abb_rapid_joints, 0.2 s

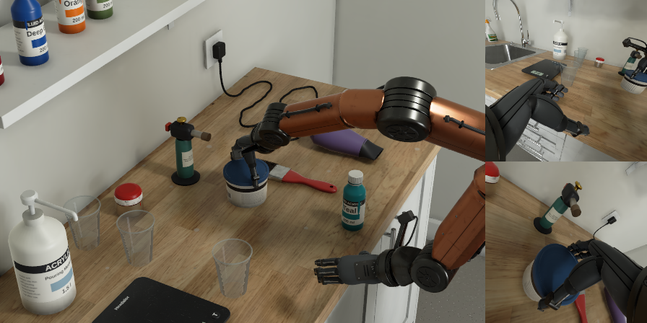R joints 1 59 -63 71 6 25 53, 528 -593 75, 8 -7 -99, 14 -99 8, 81, tips 13 -19 99, 18 94 101, 3 95 103, -11 91 101. L joints -42 54 -13 117 164 41 -113, 448 -208 98, -2 -82 -57, -100 2 1, 72, tips 13 3 105, 18 -82 105, 3 -81 105, -11 -82 102. Torso joints 166. Camera 918 877 1085, -21 -81 -54, -96 27 -2
T_ROB_R: MoveAbsJ [1.5,59.2,-62.6,70.8,6.1,25.0,52.8], vmax, fine, tool0;
T_ROB_R: g_MoveTo 80.6;
T_ROB_R: Set_thumb [12.7,-19.2,99.0];
T_ROB_R: Set_index [17.8,94.2,101.4];
T_ROB_R: Set_middle [3.0,95.1,103.4];
T_ROB_R: Set_ring [-10.6,91.2,101.2];
T_ROB_L: MoveAbsJ [-42.2,53.9,-13.2,116.7,163.9,40.5,-112.5], vmax, fine, tool0;
T_ROB_L: g_MoveTo 72.4;
T_ROB_L: Set_thumb [12.9,3.4,104.5];
T_ROB_L: Set_index [17.8,-81.7,105.2];
T_ROB_L: Set_middle [3.4,-81.4,105.1];
T_ROB_L: Set_ring [-10.6,-81.8,102.3];
Set_torso [166.4];

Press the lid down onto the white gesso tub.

T_ROB_R: MoveAbsJ [1.7,59.7,-62.4,71.0,6.3,24.4,53.1], vmax, fine, tool0;
T_ROB_R: Set_thumb [11.4,-14.1,100.8];
T_ROB_R: Set_index [17.5,88.1,104.4];
T_ROB_R: Set_middle [3.3,88.8,104.7];
T_ROB_R: Set_ring [-10.1,89.7,101.8];
T_ROB_L: MoveAbsJ [-42.2,54.0,-13.2,116.6,163.9,40.4,-112.5], vmax, fine, tool0;
T_ROB_L: g_MoveTo 73.0;
T_ROB_L: Set_thumb [13.0,3.7,104.9];
T_ROB_L: Set_middle [3.4,-81.6,105.1];
T_ROB_L: Set_ring [-10.7,-81.3,102.4];
